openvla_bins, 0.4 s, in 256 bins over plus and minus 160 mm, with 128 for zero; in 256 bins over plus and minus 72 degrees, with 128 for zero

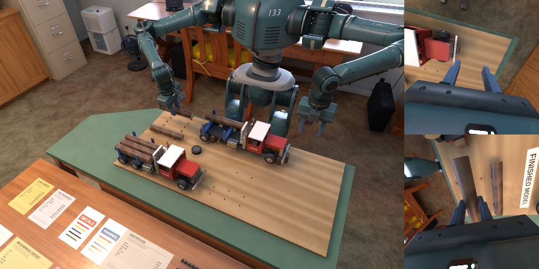R -117 -108 1166, 17 56 81, -45 78 -44, 29. L 376 -11 926, 6 72 69, 88 29 -38, 50. Base. Camera 845, -6 -72 -69

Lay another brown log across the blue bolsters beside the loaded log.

196 140 93 153 137 117 41 128 128 128 128 128 128 116 128 128 128
